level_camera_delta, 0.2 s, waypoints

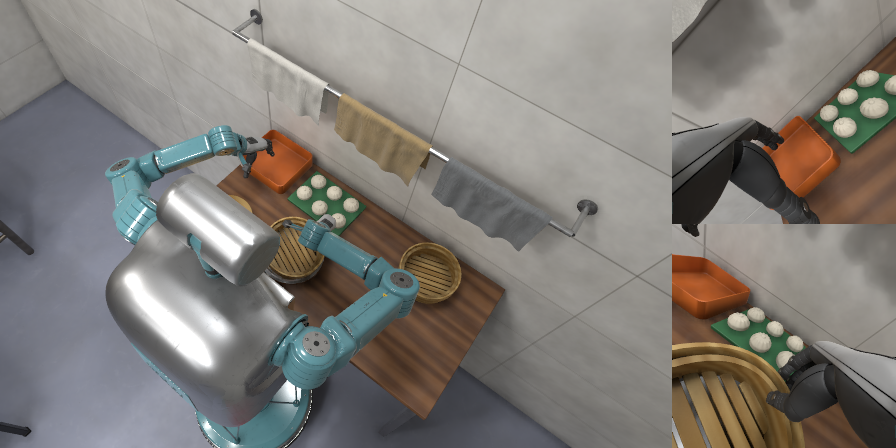R 19 1294 702, -18 98 7, 60 5 80, 7, tips 21 37 123, 24 61 125, 5 56 122. L -180 1208 913, 0 100 0, -62 0 -79, 96, tips 15 12 123, 21 -106 124, 4 -106 125. Base. Camera 1372, 5 87 50, 100 -6 0

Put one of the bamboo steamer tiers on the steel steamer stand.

R498503502496500496493t493529485i496478491m500491495 L500500500 B501499500
